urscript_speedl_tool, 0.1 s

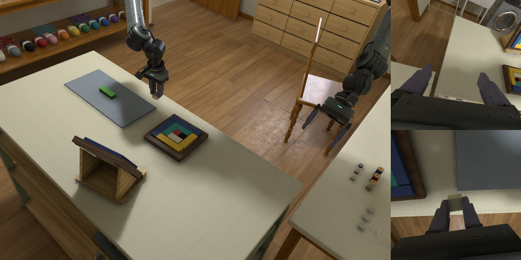R -86 840 1127, 4 100 5, -84 0 54, 29. L 475 687 760, -54 64 -54, -77 -13 62, 94. Base. Camera 939, 7 68 73, 100 -10 0

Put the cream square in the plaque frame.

speedl(in_tool([0.120, -0.259, -0.008, 0.04, -0.14, 0.11]), a=5) # right
rq_move(254) # right
speedl(in_tool([0.000, 0.000, 0.000, 0.00, 0.00, 0.00]), a=5) # left
rq_move(0) # left
set_base([0.000, 0.000, 0.00])
